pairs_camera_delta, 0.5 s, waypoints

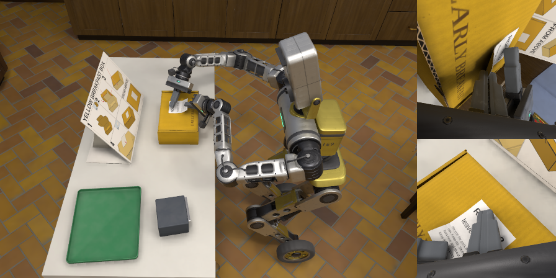R -164 -155 1669, -35 93 8, -89 -36 28, 0. L -93 -153 1663, -71 -11 70, -55 -52 -65, 0. Base. Camera 1287, 2 -64 -77

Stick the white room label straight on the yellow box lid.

R: position x=+18 y=+2 z=+3 rotation rx=+0.2 ry=+0.2 rz=-0.1 | L: position x=+0 y=+0 z=+0 rotation rx=+0.1 ry=+0.1 rz=+0.0 grip=-1 | base forward=+0 left=+0 turn_left=+0.0
